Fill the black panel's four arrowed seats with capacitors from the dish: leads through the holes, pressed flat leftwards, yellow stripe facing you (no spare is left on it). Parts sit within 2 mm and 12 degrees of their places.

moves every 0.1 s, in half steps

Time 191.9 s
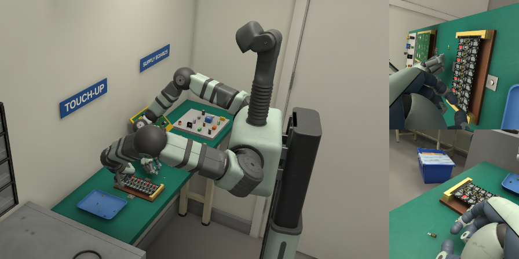C530 R489760606557581486476500403004t515527590i515552592m506537562r492534555e510669641 L456745569468591525429494430004t514473590i515448592m506464562r492466555e486655496

hold
hold
R508502494500496500500
R515506490500492500500
R516508487500488500500
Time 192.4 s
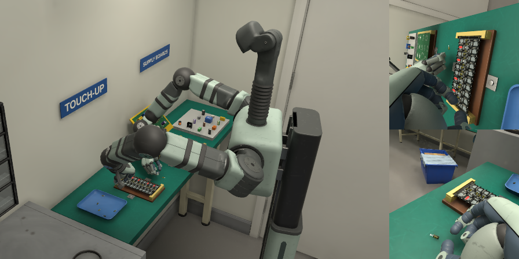C530 R490760605558581488479500402004t515527590i515552592m506537562r492534555e509669640 L456745569468591525429494430004t514473590i515448592m506464562r492466555e486655496

R516508487500488500500
R516508487500490500500
R516508487500490500500
R512510492
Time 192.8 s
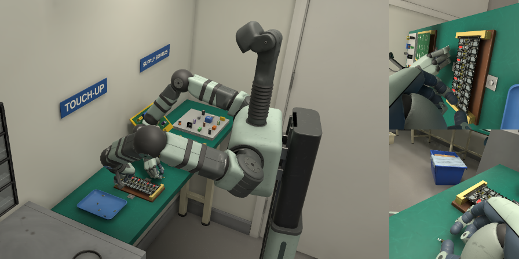C530 R493762603558581492486500401004t515527590i515552592m506537562r492534555e507670636 L456745569468591525429494430004t514473590i515448592m506464562r492466555e486655496

R505510497
R502508499
R502506499
hold
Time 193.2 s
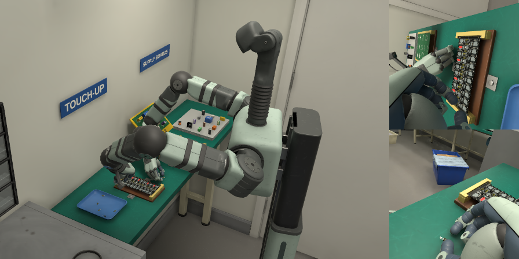C530 R493765603559581493488500401004t515527590i515552592m506537562r492534555e507671636 L456745569468591525429494430004t514473590i515448592m506464562r492466555e486655496

hold
hold
R503498501r500500501
R503496501
R503498501
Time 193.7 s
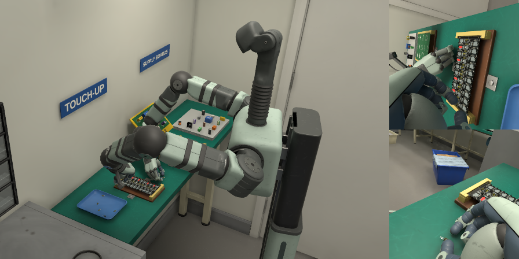C530 R493764603559581493488500401004t515527590i515552592m506537562r492534556e507671636 L456745569468591525429494430004t514473590i515448592m506464562r492466555e486655496

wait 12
R502500499
hold
hold
Rt500501500i501498500
Rt500505500i501495500
Ri501495500
